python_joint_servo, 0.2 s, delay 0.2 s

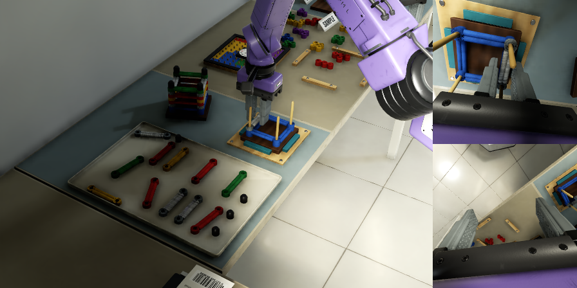R joints 151 10 56 112 -13 -73 88, 359 8 1042, 0 0 -100, 0 100 0, 94. L joints 135 12 3 107 -13 -34 -39, 479 271 831, 0 0 -100, 87 49 0, 24. Torso joints 724. Base. Camera -453 886 1622, 69 -37 -62, -48 -88 0
right.servo_j([2.629, 0.169, 0.974, 1.955, -0.227, -1.280, 1.537])
right.gripper.move(0.094)
left.servo_j([2.348, 0.209, 0.060, 1.862, -0.233, -0.598, -0.678])
left.gripper.move(0.024)
torso.move(0.724)
base.move(0.000, 0.000, 0.000)

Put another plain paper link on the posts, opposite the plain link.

right.servo_j([2.630, 0.170, 0.974, 1.956, -0.227, -1.280, 1.538])
left.servo_j([2.413, 0.216, 0.060, 1.882, -0.214, -0.650, -0.669])
